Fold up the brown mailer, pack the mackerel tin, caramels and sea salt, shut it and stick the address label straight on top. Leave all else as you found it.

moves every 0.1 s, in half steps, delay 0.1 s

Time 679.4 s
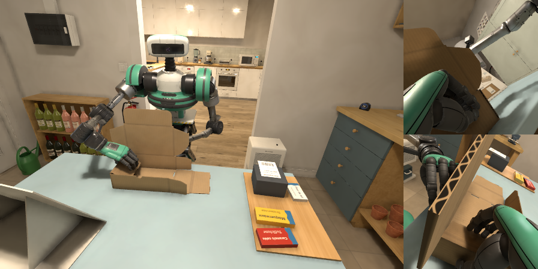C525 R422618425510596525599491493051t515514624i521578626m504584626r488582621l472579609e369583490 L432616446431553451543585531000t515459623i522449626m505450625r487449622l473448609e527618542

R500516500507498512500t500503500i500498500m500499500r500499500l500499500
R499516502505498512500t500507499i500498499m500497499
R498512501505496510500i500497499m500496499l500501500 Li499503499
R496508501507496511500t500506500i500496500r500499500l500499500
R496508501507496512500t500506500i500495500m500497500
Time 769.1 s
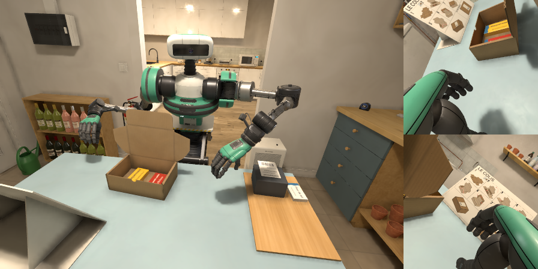C525 R378600446512586451520449416047t515516624i521578625m504578626r487578622l472581609e401598559 L532598396495600509590501543074t515498624i521409625m504408625r487408622l472407608e606544471

L619496508497448497500
L617496507495448496500
L617498507495448494500
L617498507497446495500
L617498507497446497500e507516569
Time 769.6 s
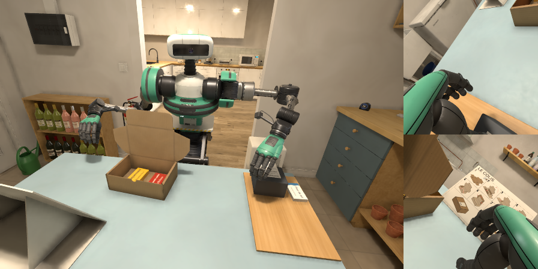C525 R378600446512586451520449416047t515516624i521578625m504578626r487578622l472581609e401598559 L564597398496600502558501581074t515498624i521409625m504408625r487408622l472407608e613548495

L617498507495448496500e503518561
L617500505495448494500e501514552
L613508506497450495500e500510542
Re500500500 L600526507497454495500e499508533
L562564504497472497500e499504516
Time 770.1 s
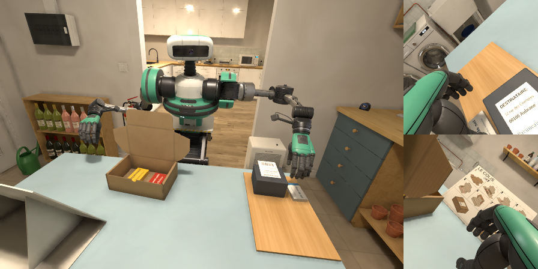C525 R378600446512586451520449416047t515516624i521578625m504578626r487578622l472581609e401599559 L596599400498600497513503599074t515498624i521409625m504408625r487408622l472407608e614551508

Re500498500 L523590500499490498500e501500498
L504570499
hold
hold
L498500501500500500500
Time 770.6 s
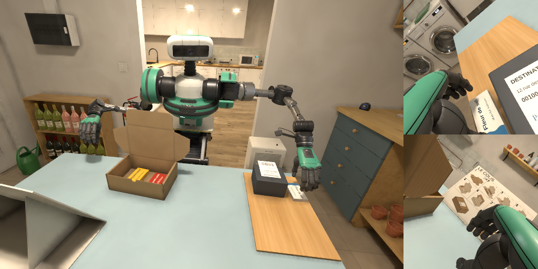C525 R378600445512586451520449416047t515516624i521578625m504578626r487578622l472581609e401599559 L601613399500600497505503600074t515498624i521409625m504408625r487408622l472407608e614551508

hold
Lt500503500i500497500m500498500r500498500l500498499
L500504500t500508500i500492500m500492500r500492500l500494497
L500508500t500513499i500487499m500487500r500490500l500492496
L500510500t500511499m500488500r500488499
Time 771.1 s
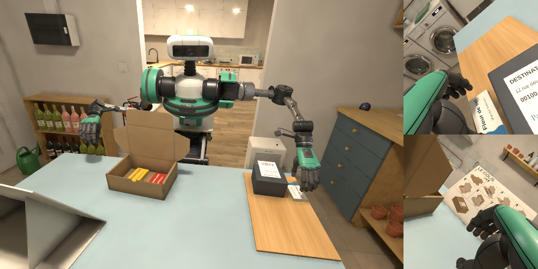C525 R378600446512586451520449416047t515516624i521578625m504578626r487578622l472581609e401599559 L601613400500600497505503600086t515504624i521402625m504403625r487403622l473405607e614551508

L500510500i500495499l499494497
L500510500i500498500l499494497
L502510501r500499500
L502510501l499496498
L500510500
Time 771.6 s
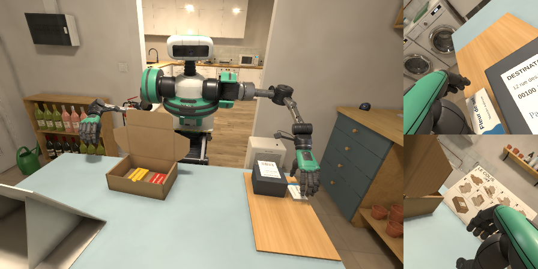C525 R378600446512586451520449416047t515516624i521578625m504578626r487578622l472581609e401599559 L601616400500600497505503600096t515512623i521395624m504394625r487393621l472397603e614551507

L500510500
L502512501
L502518501
L499522502
L499524502
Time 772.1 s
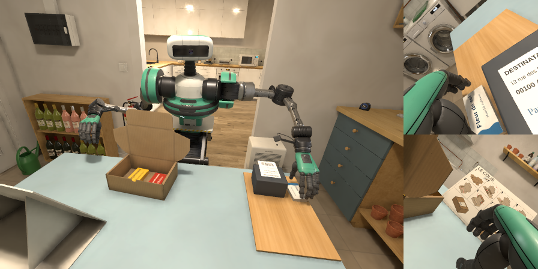C525 R378600446512586451520449416047t515516624i521578625m504578626r487578622l472581609e401599559 L602620400500600497505503600096t515512623i521396625m504394625r487393621l472396602e614551506

L500522500
L500514500500502500500
hold
L500500500
hold
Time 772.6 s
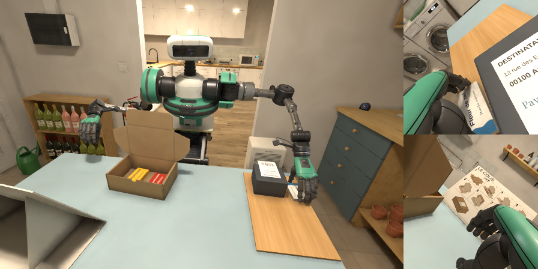C525 R378600446512586451520449416047t515516624i521578625m504578626r487578622l472581609e401599559 L602624400500600497505503600096t515512623i521396625m504394625r487393621l472396602e614551505

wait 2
Lt500492502i500503501m500503500r500503500l500502501
Lt500490502i500505501m500505500r500506500l500503502
Lt500491501i500501500m500505500
Lt500499500i500498499m500505500r500505500
Lm500505500r500506500l500503502
Lt500494501i500499500m500501500r500503500l500504502
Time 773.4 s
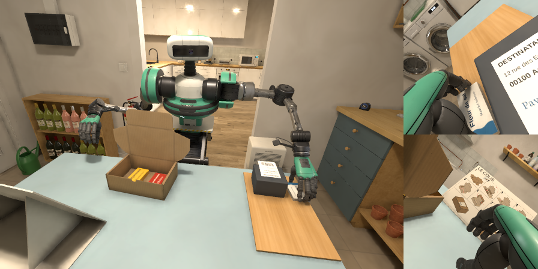C525 R378600446512586451520449416047t515516624i521578625m504578626r487578622l472581609e401599559 L601624400500600496505504600094t515508624i521399626m504400625r487401621l472399604e614551505

Lt500484502i500503501m500501500
Lt500476502i500507501m500502500r500502501
Lt499476502i500510503m500505501r500504501
Li500511503m500508501
L500496500
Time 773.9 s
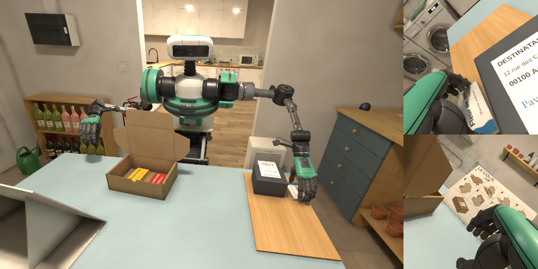C525 R378600446512586451520449416047t515516624i521578625m504578626r487578622l472581609e401599559 L602624400500600497505503600090t516504625i521398625m504398625r487400621l472402606e614551505

L500476500t499478501r501505501
L501454498t499477501
L498442499
L500444500
L500464500
